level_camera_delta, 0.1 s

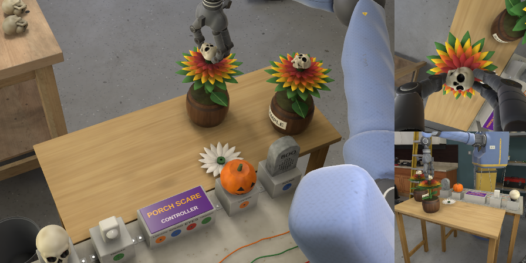R 66 1198 1376, -1 100 0, 70 1 -72, 52, tips 0 -38 176, 15 37 178, -15 37 178. Base. Camera 1499, 2 76 65, 100 -2 0

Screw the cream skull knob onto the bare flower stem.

R501500501500549500485t500509498i500493499m500492499 B500500500
